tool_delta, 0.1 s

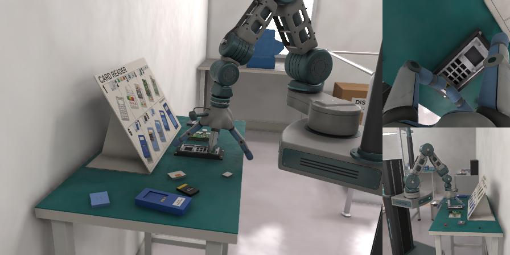R 81 423 1011, -8 100 1, 17 0 99, 6, tips 0 -12 127, 121 0 141, 0 13 128, -118 0 143. Base. Camera 429, 1 32 95, 100 -3 0

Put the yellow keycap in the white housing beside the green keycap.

R500500500500500500506t500496500i500500500m500504500 B500500500
